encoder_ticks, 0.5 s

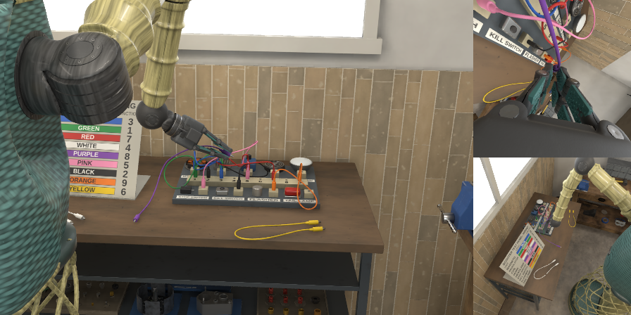R joints 120 5 13 113 -107 -68 66, 716 -326 169, 34 -78 -53, 38 -40 83, 11. Torso joints 843. Base. Camera -932 -658 775, 92 16 -35, 18 -98 2
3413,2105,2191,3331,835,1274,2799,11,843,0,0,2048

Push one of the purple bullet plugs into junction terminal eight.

3484,2282,2100,3312,596,1541,2987,0,842,0,0,2048
